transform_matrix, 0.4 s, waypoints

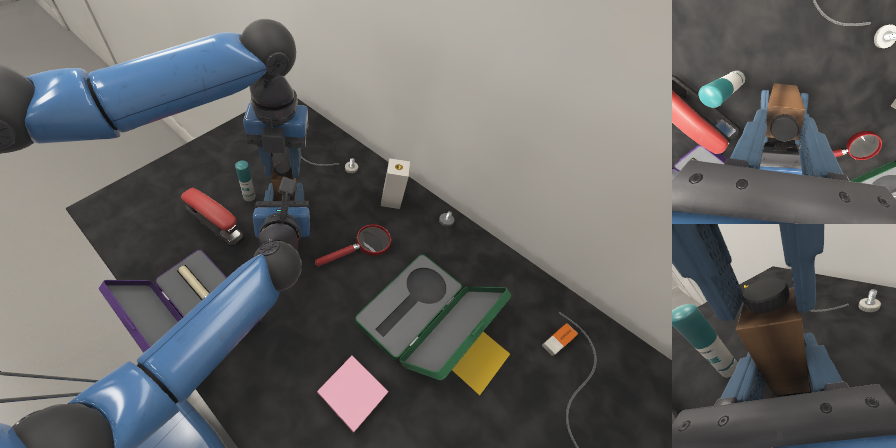R 655 -38 38, 70 63 -34, 67 -74 0, 44. L 651 -41 113, 0 0 -100, 59 -81 0, 38. Base. Camera 333 -415 619, 46 35 -82, 64 -77 3
right matrix: 0.255 0.669 0.698 0.655 0.226 -0.743 0.630 -0.038 0.940 -0.002 -0.341 0.038; gripper: 0.044
left matrix: 0.809 0.588 -0.003 0.651 0.588 -0.809 0.000 -0.041 -0.002 -0.001 -1.000 0.113; gripper: 0.038
base: 0.000 0.000 0.000

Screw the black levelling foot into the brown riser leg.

right matrix: 0.257 0.669 0.698 0.655 0.227 -0.743 0.629 -0.038 0.939 -0.003 -0.343 0.037; gripper: 0.035
left matrix: 0.036 0.999 -0.007 0.651 0.999 -0.036 0.003 -0.041 0.003 -0.007 -1.000 0.113
